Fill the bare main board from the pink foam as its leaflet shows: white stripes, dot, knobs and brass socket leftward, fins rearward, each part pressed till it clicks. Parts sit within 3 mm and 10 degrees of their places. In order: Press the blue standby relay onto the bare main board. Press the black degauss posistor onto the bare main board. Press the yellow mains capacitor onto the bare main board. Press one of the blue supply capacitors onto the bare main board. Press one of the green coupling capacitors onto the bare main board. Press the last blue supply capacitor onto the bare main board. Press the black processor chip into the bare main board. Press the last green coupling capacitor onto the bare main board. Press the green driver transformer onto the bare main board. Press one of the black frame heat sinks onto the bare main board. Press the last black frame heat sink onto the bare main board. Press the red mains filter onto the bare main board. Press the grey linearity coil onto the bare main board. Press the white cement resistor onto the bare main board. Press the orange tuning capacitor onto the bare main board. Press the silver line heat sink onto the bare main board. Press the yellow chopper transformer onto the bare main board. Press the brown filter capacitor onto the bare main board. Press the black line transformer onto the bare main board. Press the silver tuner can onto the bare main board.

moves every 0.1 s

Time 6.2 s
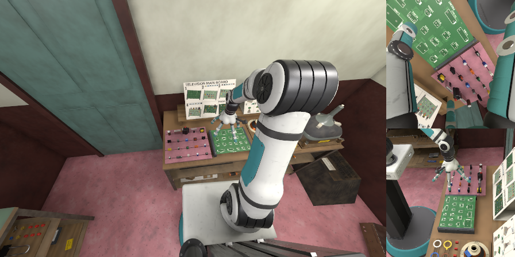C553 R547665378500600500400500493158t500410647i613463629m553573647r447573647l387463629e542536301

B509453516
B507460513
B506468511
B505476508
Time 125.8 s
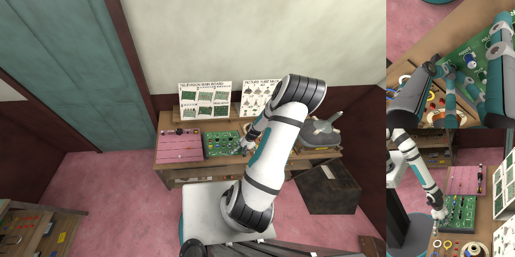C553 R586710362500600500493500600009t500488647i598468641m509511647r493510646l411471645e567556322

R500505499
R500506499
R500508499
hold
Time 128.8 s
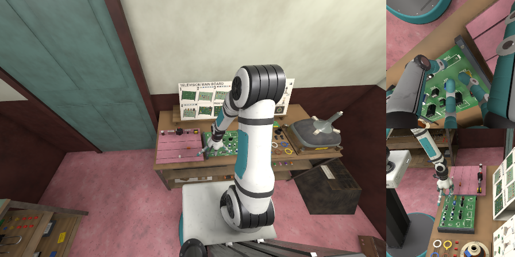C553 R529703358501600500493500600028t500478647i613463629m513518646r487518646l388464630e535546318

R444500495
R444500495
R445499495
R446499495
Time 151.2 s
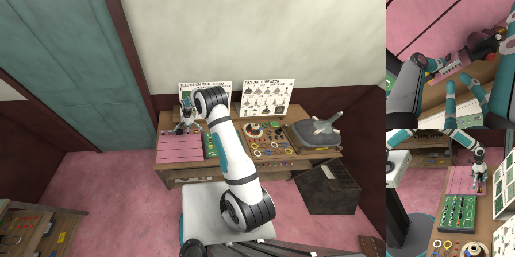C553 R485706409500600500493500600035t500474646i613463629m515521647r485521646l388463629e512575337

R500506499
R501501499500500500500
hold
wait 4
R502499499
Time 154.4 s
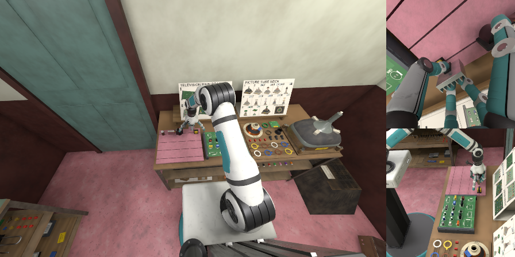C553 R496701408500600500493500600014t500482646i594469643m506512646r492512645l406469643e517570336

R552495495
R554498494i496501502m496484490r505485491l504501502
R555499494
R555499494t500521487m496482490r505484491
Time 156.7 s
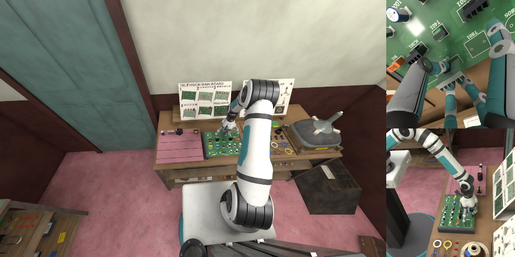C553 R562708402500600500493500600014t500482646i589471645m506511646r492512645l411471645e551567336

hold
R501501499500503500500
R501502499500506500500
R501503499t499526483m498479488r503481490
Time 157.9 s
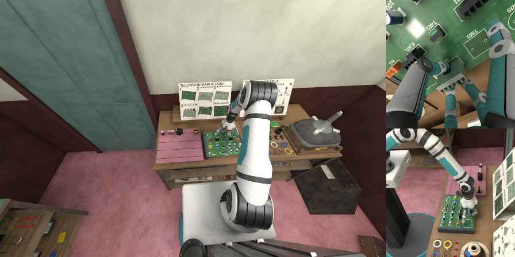C553 R562710403500600500498500600013t500482646i589471645m506511645r493512645l411471645e552570338

R500498498
R500497499
hold
hold
R500497499t500513493m494490494r505491494
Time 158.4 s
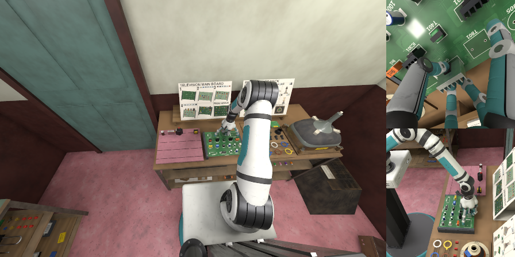C553 R562710402500600500498500600013t500482646i589471645m506511645r494513645l411471645e551569337

Rt500499500m500499500r500499500
R500497499m501500500r500501500
R500496499m500500499
R500494499t500500499m500500499r500500499
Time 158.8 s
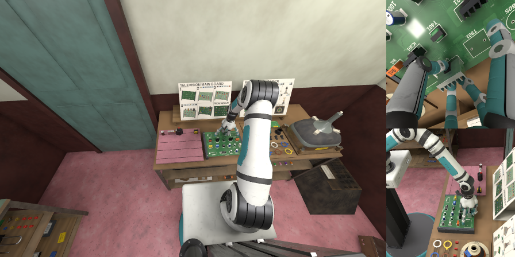C553 R562709402500600500498500600018t500480646i589471645m507513646r492515646l411471645e551568337

R500490499m501500499r500500499
R500484499t500496499i502500499m503504499r497504499l498500499
R500479499t500490500i512496493m509510500r492508500l488496493
R499480499t500488501i515495491m511513501r490511501l485495491
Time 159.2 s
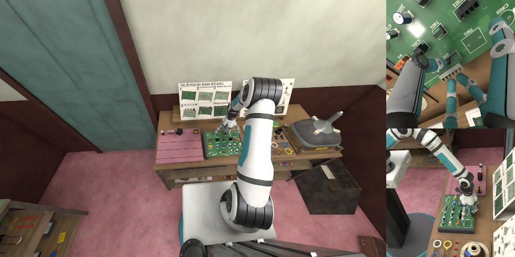C553 R562703402500600500498500600026t500476646i592470644m510517645r490517645l408470644e551565334

R495484500t500492501i518494488m509509501r492508501l484495490
R484491502t500498500i513496490r496504501l487496490
R471496503i509497493l491497493
R458499505500499500500t500501500l494498495
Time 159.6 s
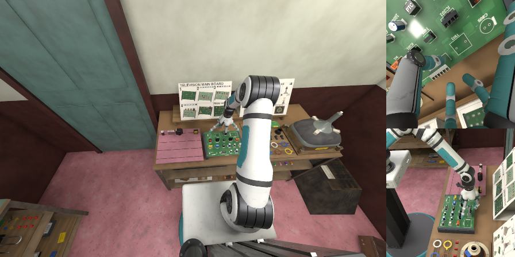C553 R553699403500600500498500600046t500469646i611464631m518525646r482525646l389464631e547562333

R450499506500498500500i503499498
R446500507l499500499
R445500507500499501500
R444500507501498501500i501500499
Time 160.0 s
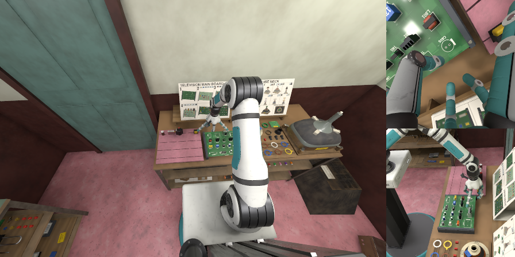C553 R530699406500600500496500600046t500469646i611464631m518525646r482525646l389464631e536564334

R445502507l498499498
R446509507500498500500l497499497
R450515506
R460519505500499501500l499500499
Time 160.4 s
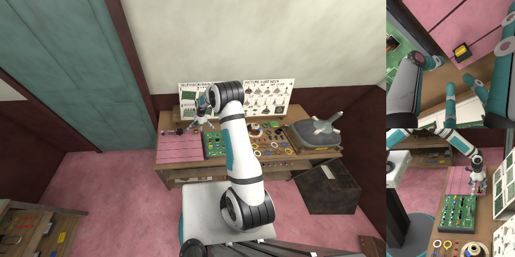C553 R510703409501600500494500600046t500469646i611464631m519525646r482525646l388463630e524570337

R473518503l499500499
R487513501
R496507500
hold
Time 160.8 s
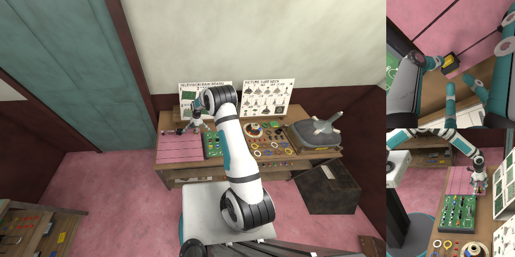C553 R502709410500600500493500600046t500469646i611464631m519525646r482525646l389464631e520575339

hold
hold
R501499499
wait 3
R501505498t500503500m499498500r501498500
R501512498t500505500m498497500r502496500
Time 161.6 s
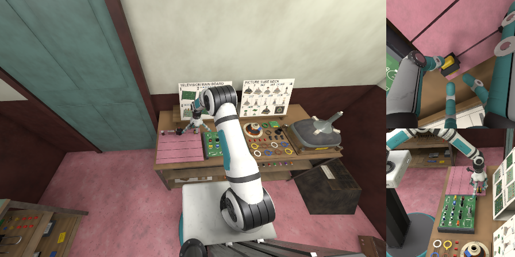C553 R502711410500600500493500600044t500471646i611464631m518525646r482524646l389464631e520576340

R501514498
R501510499t500505500m497497500r503496500
R501505499t500505500m498497500r503497500
Rt500505500m498497500r503497500
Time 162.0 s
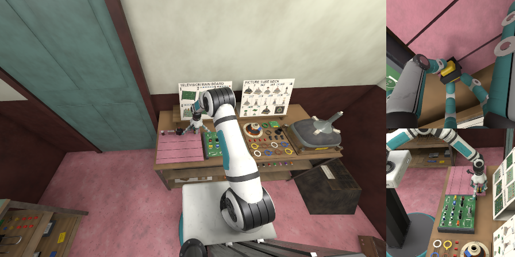C553 R502715410500600500493500600034t500477647i611464631m515521646r485520647l389464631e520579341

Rt500503500m498497500r503496500
Rt500499500m497496500r499500500
Rt500506497i501500499m498497498r503496498l499499499
Rt500516492i499500501m493490494r508489493l501500501
Rt500524486i496501503m489485490r513483489l504501503
Rt500525484i494502505m488483488r513481487l507502506
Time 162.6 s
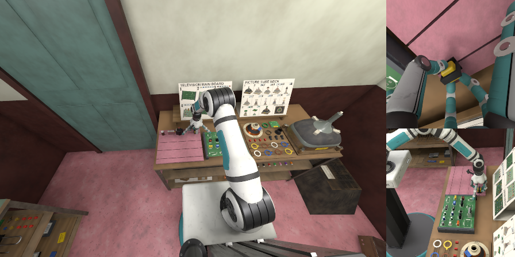C553 R502715410500600500493500600029t500479646i609464632m513520646r487519646l390464632e520579341

Rt500524485i493502505m489483489l506502505
R501495500i494502505l506502505
R501490500i494502504r511480488l506502504
R504481499i494502504
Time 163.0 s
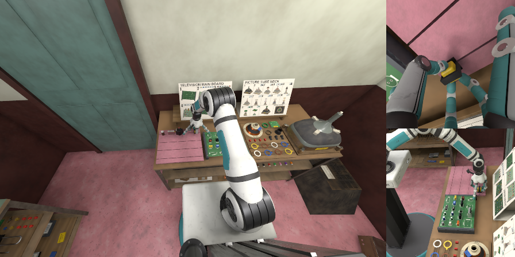C553 R502713410500600500493500600028t500480646i602467638m513519645r488519646l398466638e520578340

R510474497
R522470494i495502503l505502503
R535473491i495502503l506502504
R547481488
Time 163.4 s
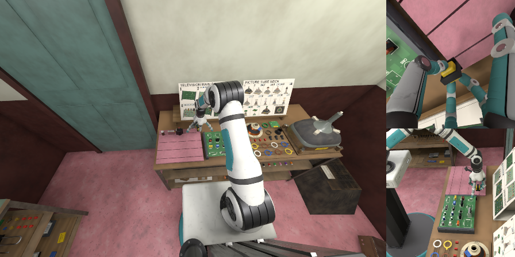C553 R511703408500600500493500600028t500480646i596469642m513519645r488519646l403468642e525568336

R553490487i496501502m490482490l504502502
R555496486
R554499487i497501501r510479488
R549504488i497501501m490482489l503501501
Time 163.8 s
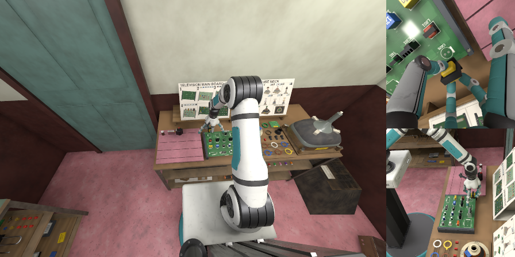C553 R533700402499600500493500600028t500479646i592470644m513519646r488519646l408470644e537562333

R542508490
R528513492
R515514496
R505511498
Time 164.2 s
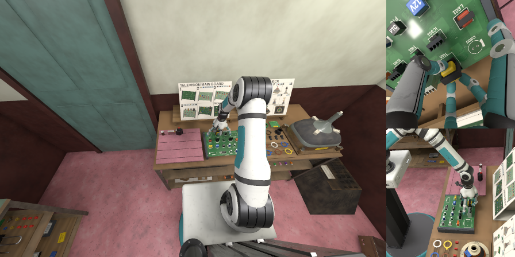C553 R545706400499600500493500600028t500479646i589471645m513519646r487519646l410471645e543564335

R502506499
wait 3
Rm491482489r509479487
hold
hold
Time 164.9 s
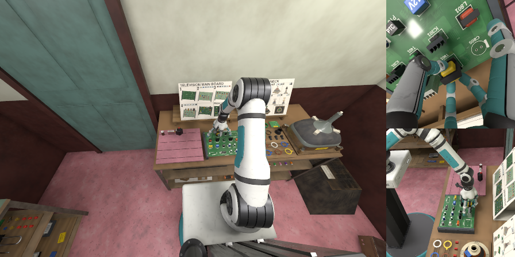C553 R546707399500600500493500600028t500479646i589471645m513519645r487519646l410471645e543565336

R499499500
hold
R500499499
hold
hold
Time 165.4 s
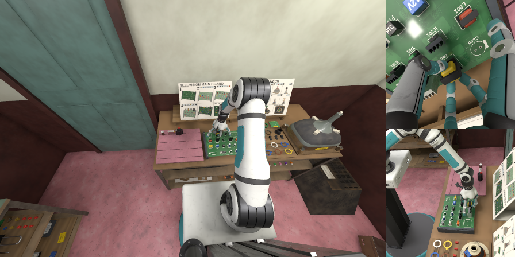C553 R546707399500600500493500600028t500479646i589471645m513519645r487519646l410471645e543565336

R501499499500501500500
R501501498500502500500
R501503498500502500500
R500504498
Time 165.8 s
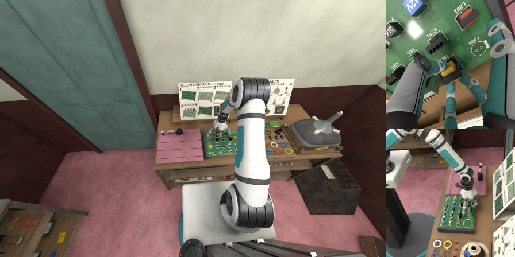C553 R546708399500600500495500600028t500479646i589471645m513519645r487519646l410471645e543566336

R500505499m492482489r509478487
R500506499
R501508499
R501510499
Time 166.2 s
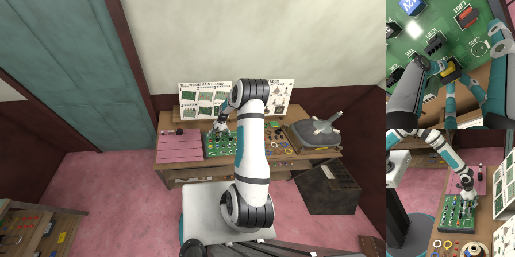C553 R546709400500600500495500600028t500479646i589471645m513518645r487518646l410471645e543567337

hold
R500508498m489484490r512483489
R500503498
R500498498
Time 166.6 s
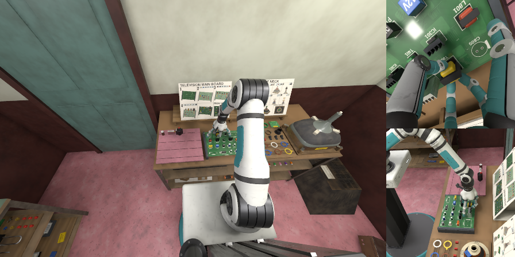C553 R546709400500600500496500600027t500479646i589471645m512519645r488519645l410471645e543567337

R501497498
hold
hold
Rt500513494m494491495r506490495
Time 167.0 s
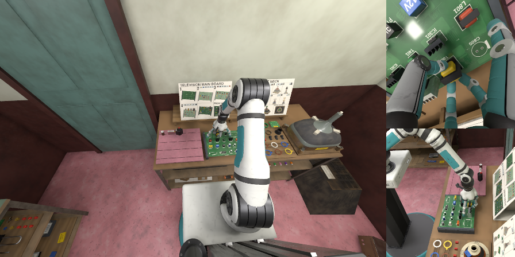C553 R546709399500600500496500600028t500479646i589471645m513519645r488519646l410471645e543566336

R500497499t500499500m500499500r500499500
Rm500500499r499500500
R500497499m500500499r500500499
R501494499t500500499m500500499r500500499
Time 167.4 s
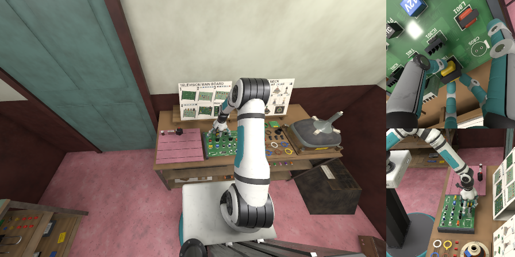C553 R546708399500600500495500600032t500477646i589471645m513521646r487521646l410471645e543566336

R500490499t500499499m501500499r500500499
R497484499t500497500m502502500r498502500
R492480499t500497500m503502500r498502499
R481479500t500497501i508498496m502502501r498502500l492497496
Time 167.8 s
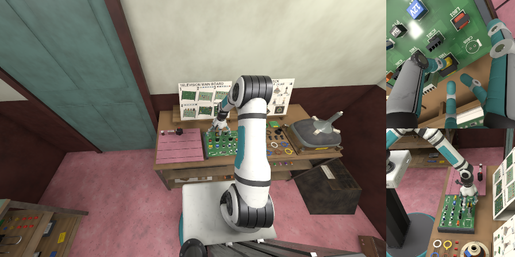C553 R544703399500600500495500600036t500475646i589471645m515522645r485522646l410471645e542562333

R468483501t500497501i515495491l485495491
R456490502i516495490m501500501r498501501l484495490
R449496502t500498500i514495490l488496491
R446499502500499500500i510497493l490497492
